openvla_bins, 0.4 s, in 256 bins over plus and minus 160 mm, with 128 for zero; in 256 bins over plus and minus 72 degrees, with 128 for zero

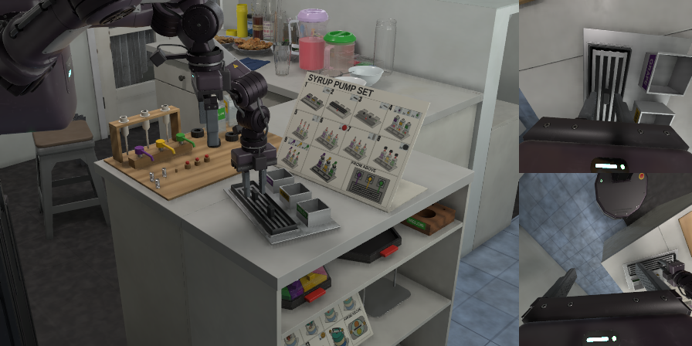R -100 -88 1197, 1 90 43, -21 -42 88, 110. L -13 46 1621, 1 90 43, 91 -18 36, 32. Base. Camera 783, -1 -90 -43

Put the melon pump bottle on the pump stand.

128 128 128 128 128 128 255 125 93 117 128 144 136 75 128 128 128
